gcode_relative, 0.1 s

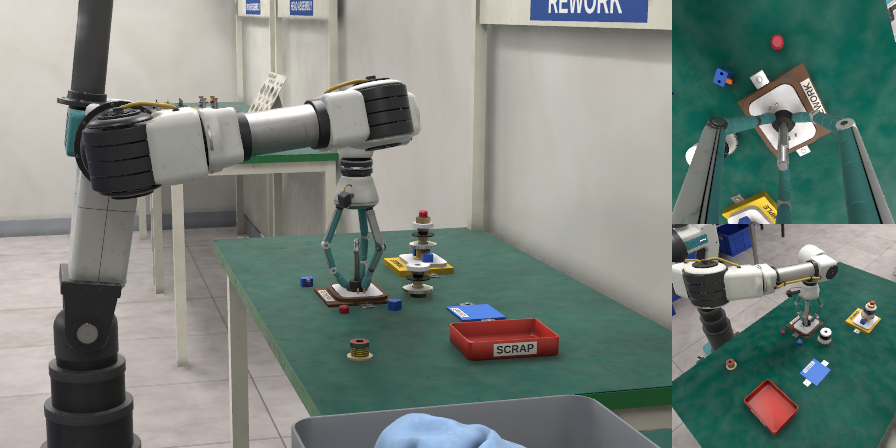R 511 187 31, 0 0 -100, -48 88 0, 30, tips 0 -21 200, 18 10 200, -19 11 200. Camera -47 -1779 533, 25 95 -19, 97 -26 0

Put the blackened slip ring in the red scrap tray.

G91 G1 X0.0 Y0.0 Z0.0 A0.0 B0.0 C0.0 S10.3
M100 (thumb) 0.0 2.8 0.0
M100 (index) -2.4 -1.7 0.0
M100 (middle) 2.9 -1.7 0.0
